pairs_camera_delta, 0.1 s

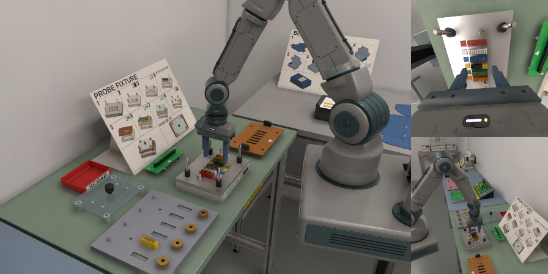R 32 59 1216, 0 88 48, -88 -23 42, 57. Base. Camera 725, 0 -88 -48

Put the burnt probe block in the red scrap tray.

position x=+1 y=+16 z=+9 rotation rx=+0.1 ry=+0.0 rz=+0.0 | base forward=+0 left=+0 turn_left=+0.0
